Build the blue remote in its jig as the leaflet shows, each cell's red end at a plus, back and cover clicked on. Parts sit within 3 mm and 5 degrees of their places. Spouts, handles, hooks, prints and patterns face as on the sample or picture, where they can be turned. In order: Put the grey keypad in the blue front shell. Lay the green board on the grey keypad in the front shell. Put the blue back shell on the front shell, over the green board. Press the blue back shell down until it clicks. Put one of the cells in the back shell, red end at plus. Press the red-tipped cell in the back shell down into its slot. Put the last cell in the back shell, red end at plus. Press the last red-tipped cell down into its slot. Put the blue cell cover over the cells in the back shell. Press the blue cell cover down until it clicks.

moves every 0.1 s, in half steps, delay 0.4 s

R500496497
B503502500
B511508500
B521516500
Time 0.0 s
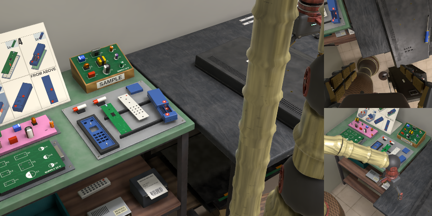C538 R589674507500600499593501536132e572555416

B529522500
B533524500
B532524500
B528521500
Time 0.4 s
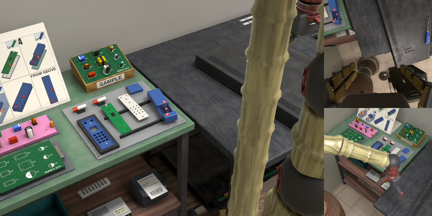C538 R586674509499600499593501536132e567555420

B520515500
B510508500
hold
hold
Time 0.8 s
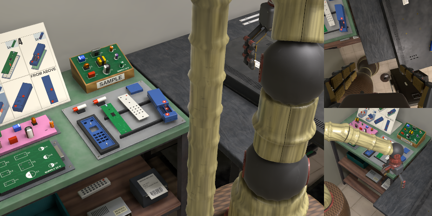C538 R570674519500600498593500536132e553555428

hold
hold
hold
hold
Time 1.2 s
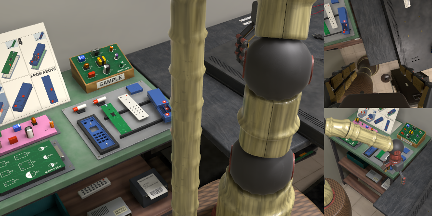C538 R568674519500600499593501536132e550555429

hold
hold
hold
hold
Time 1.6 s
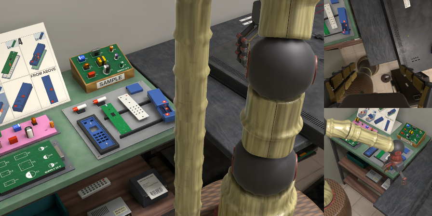C538 R568674520500600499593501536132e550555430

R489502502500500500460
R475508504500498500460
R448522514500496500460
R422536522500496500500
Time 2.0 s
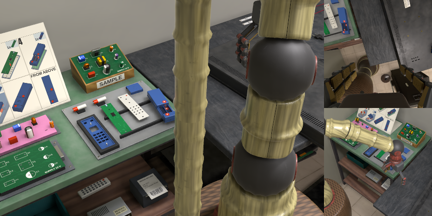C538 R568674520500600499593501536132e550555430

R404546527502494501460
R397548529502494501460
R397546529502494501460
R397546529502494501460
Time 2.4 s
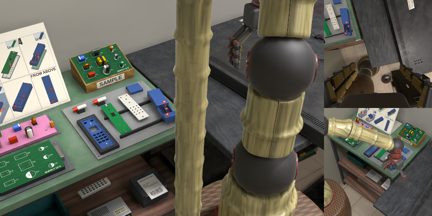C538 R558679523500600498593500537124e548557434

R397546529503492502460
R399546530503492502500
R399548530500494503500
R399548530500494503500
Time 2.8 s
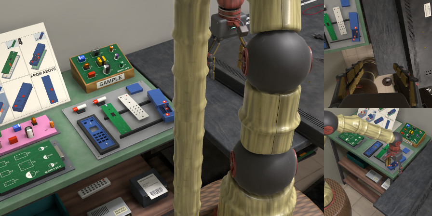C538 R536690530501600498591500541088e542561445

R398548532503494502500
R398546532503494502500
R399546530500494503500
R399548530500492503500
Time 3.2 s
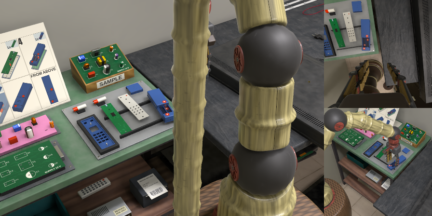C538 R517699536501600498589500545058e535566453

R399548530503492502500
R402546530503494502500
R404544530502494501500
R414540527500494503500
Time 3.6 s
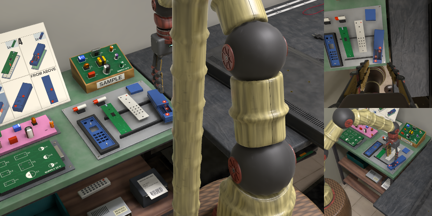C538 R493712544501600499586500550058e521577467

R439528520
R469512512503498502500
R492500504
R500496500
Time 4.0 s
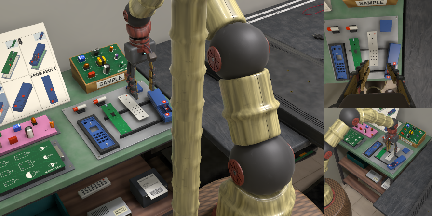C538 R472722550501600499584500554058e509589475

hold
hold
hold
hold
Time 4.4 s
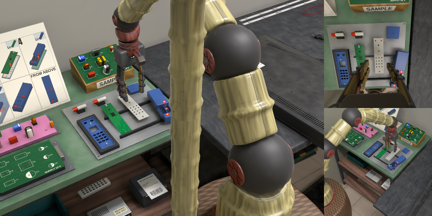C538 R467724552501600500584499555058e506591476

R504496498
hold
hold
hold
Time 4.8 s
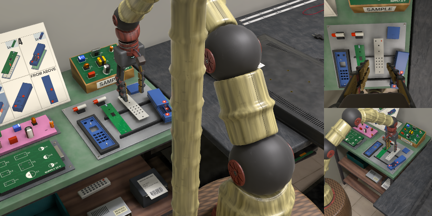C538 R467724552500600500584500555058e506592476

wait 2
R504494498
hold
R504494498
R504496498
hold
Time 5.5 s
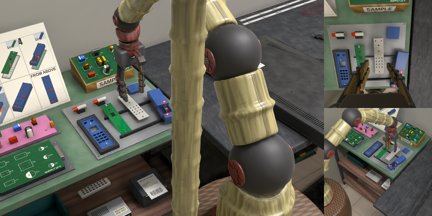C538 R467724552500600500584500555058e507591476

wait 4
R510498493
R518502486497502500500
R518514486
R513526492
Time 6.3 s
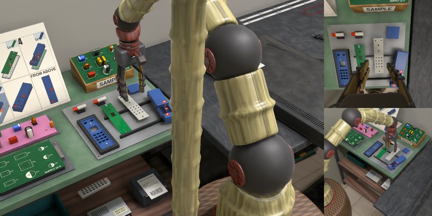C538 R468724552500600500584500555058e507591476

R505538496
R502544501
R501546498
R504540498
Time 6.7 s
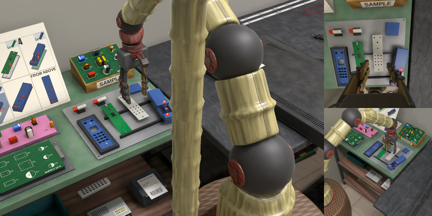C538 R470728550500600499584500554058e507592477

R504528498
R504514498500500500480
R501504498
R501500498
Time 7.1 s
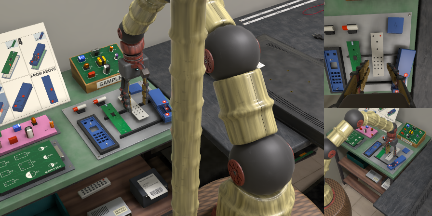C538 R470738550500600499584500554058e506597480

hold
hold
hold
hold
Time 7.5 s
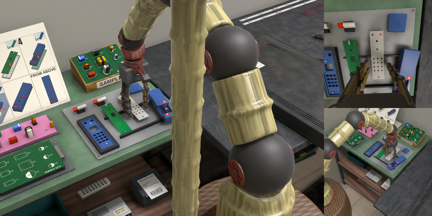C538 R470740550501600499584500554058e505599481

hold
R501486498
R499474494
R488462482
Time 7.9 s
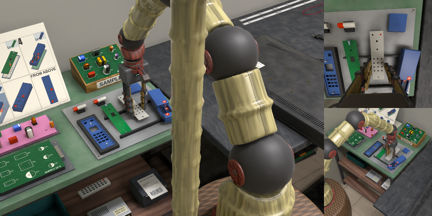C538 R470740550501600499584500554041e505599481

R475460462
R458472442
R442488426
R437498417
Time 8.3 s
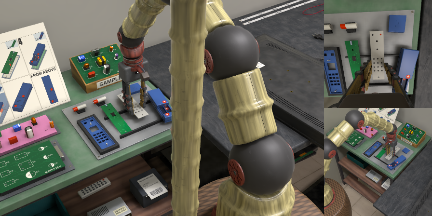C538 R469736548500600499584500554041e505596479

R435498416
R438496418
R440496422
R453496436
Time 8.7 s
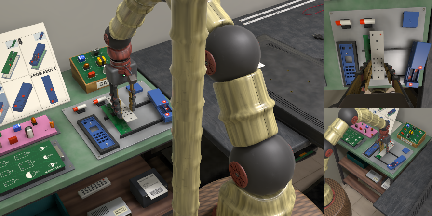C538 R458733534501600499584499554041e500591470

R467498454
R483502475
R496508492
hold
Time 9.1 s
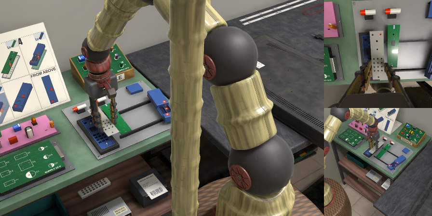C538 R446733520501600499584499554041e494589464

hold
hold
R502496497
hold
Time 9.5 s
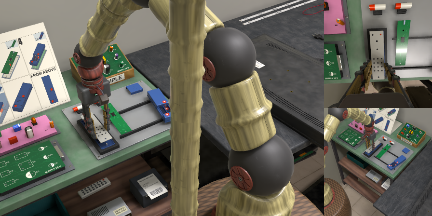C538 R442735515501600499584500554041e491589461

hold
hold
R504500498502500501500
R506506499
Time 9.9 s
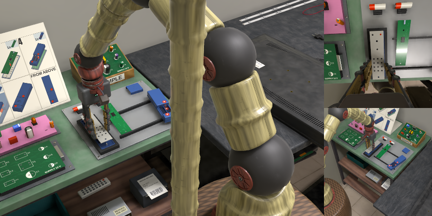C538 R442735515501600499584500554041e491589461

R504512498
R503516500
R503514500
R503510500
hold
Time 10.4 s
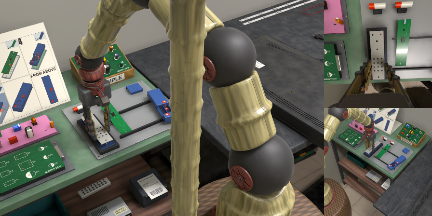C538 R443737515500600499584500554041e491590461

R502498497500500500516
hold
hold
R503498500
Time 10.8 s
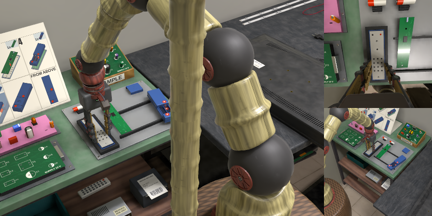C538 R443739515500600499584500554041e490592462

hold
hold
hold
hold
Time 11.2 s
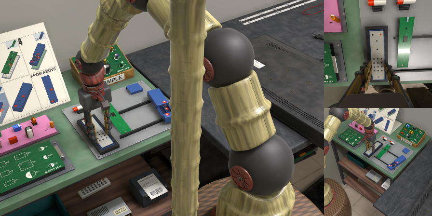C538 R443739515501600499584500554044e490592462

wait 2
R505482504502500501500
R509470514
R522468541505500504500
R537478569508500506500
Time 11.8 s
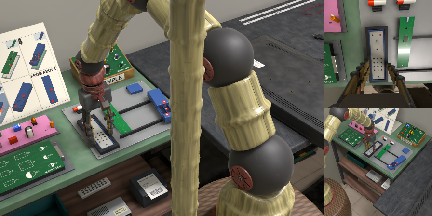C538 R443740515501600499584500554057e490592463

R546488590511500508500
R548494591513500507500
R536496566509500504500
R520494537506500502500
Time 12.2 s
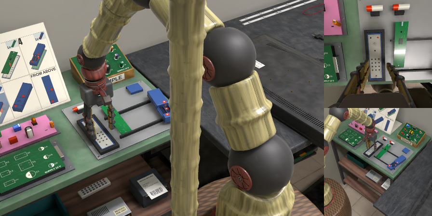C538 R445735521499600502584500554057e495590464

R509496511504500501500
hold
hold
R503496500
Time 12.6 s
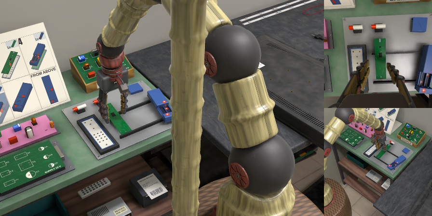C538 R453734538494600508584500554057e500591469

hold
hold
hold
R501502498499500502500
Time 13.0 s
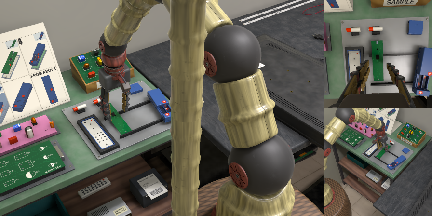C538 R454734538494599510584500554057e500591469

R500508500
R503520500
R503528500
R501524498
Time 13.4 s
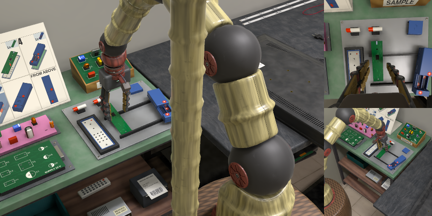C538 R454735539494599509584500554057e500591470

R500510500500500500481
R501502498
R504500498
hold
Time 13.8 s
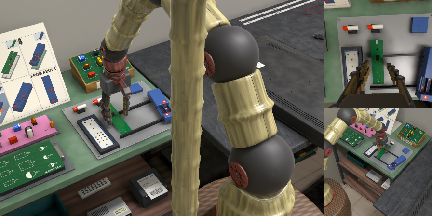C538 R454740539494599509584500554057e499595472

hold
hold
hold
hold
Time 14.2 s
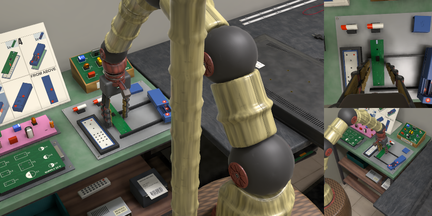C538 R454741539494599509584500554047e498595472

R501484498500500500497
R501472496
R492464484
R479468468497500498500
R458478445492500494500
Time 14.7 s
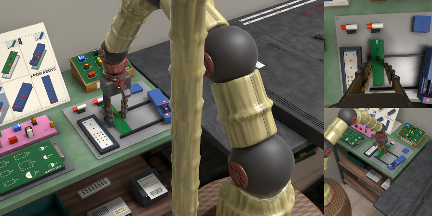C538 R454741539494599509584500554040e498595472

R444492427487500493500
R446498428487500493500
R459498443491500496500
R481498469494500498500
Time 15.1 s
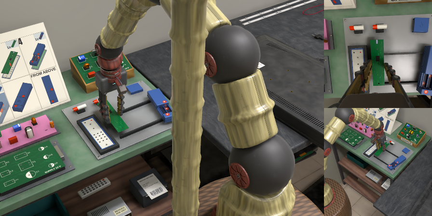C538 R450735534495600507584500554041e498592469

R497500488
hold
R503498500
hold
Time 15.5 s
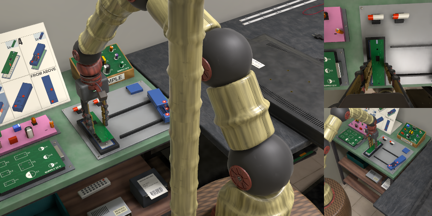C538 R439735520501600500584499554040e490592464

hold
hold
hold
hold
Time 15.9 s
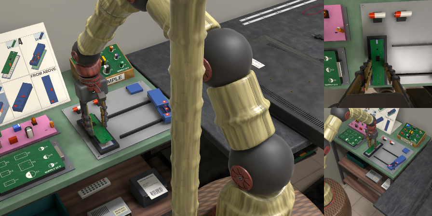C538 R439736520500600499584500554040e490593464

R504500498
R502504497
R502510497
R501514498
R503512500
R503508500
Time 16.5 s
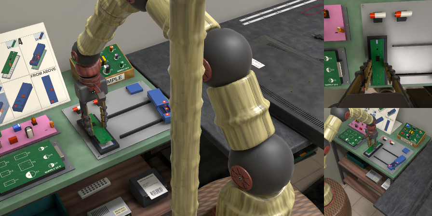C538 R439736520500600499584500554040e490593464

hold
R502498497500500500516
hold
hold
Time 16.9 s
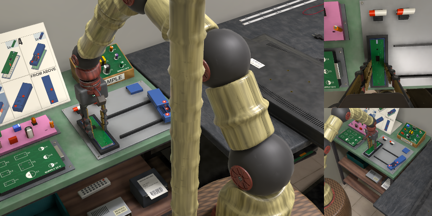C538 R439739520500600499584500554040e489595465

hold
hold
hold
hold
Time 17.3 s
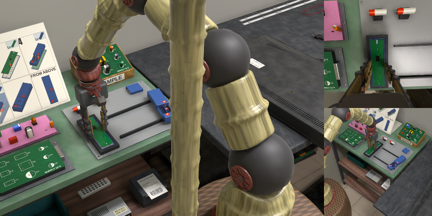C538 R439739520501600499584500554040e489595465

hold
hold
hold
R508482503502500501507
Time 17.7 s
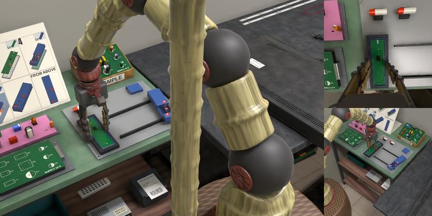C538 R439740520500600499584500554056e489595465

R516466509
R541446525500504500500
R569440545500508500500
R589454562500508500500
R598480566500508500500
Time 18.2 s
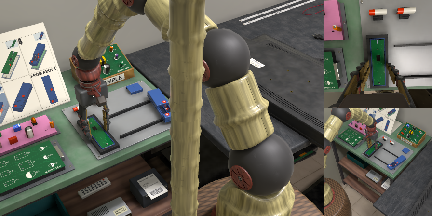C538 R439738521500600500584500554057e490593464

R598496569501508498500
R599498572501510498500
R601496568501510498500
R600494567501510498500
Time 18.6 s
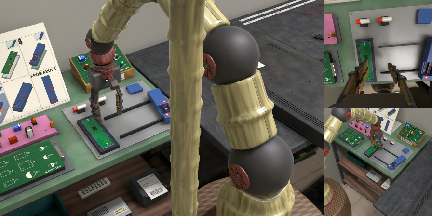C538 R454728531500600500587500550063e501588468

R596494565501508498500
R588498559501508498500
R564498541
R537496524501504498500
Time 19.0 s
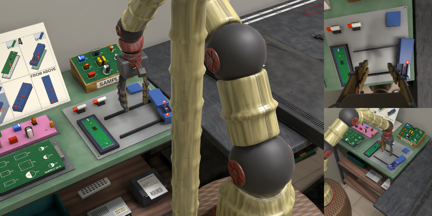C538 R475728546500600500590500544063e511589475

R514496508
hold
hold
R501496498
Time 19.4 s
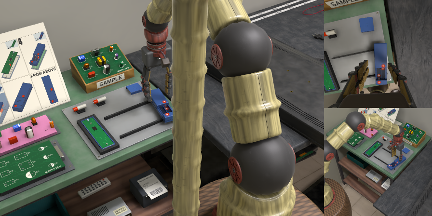C538 R491728557500600500592500540063e518592480

hold
hold
hold
R500500497
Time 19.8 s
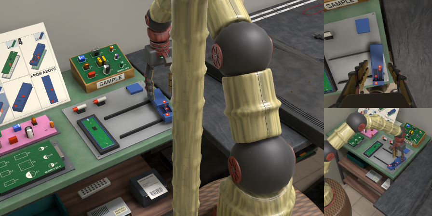C538 R492728558501600500592500539064e518592480

R500504497499498502500
R500516497
R501526498
R501532498
R503528500
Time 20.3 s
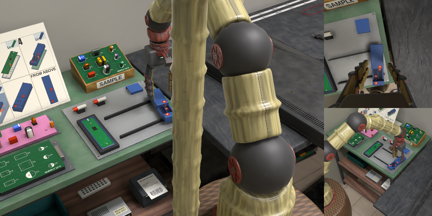C538 R491729558500600500592500539063e518592481

R502520497
R502508497500500500481
R501500498
R503498500
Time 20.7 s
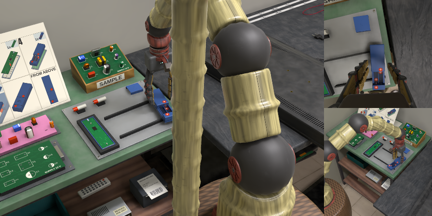C538 R491735558500600499592500539063e517595482

R503498500
hold
hold
hold
